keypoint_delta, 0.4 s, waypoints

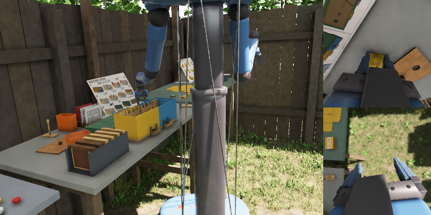R 620 201 1862, 14 85 51, 97 0 -26, 94. L -178 481 1934, 0 100 1, 100 0 4, 40. Base. Camera 505, -1 25 97, 100 6 0

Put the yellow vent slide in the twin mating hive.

R500499500 L500506500460500498540500502 B500500500
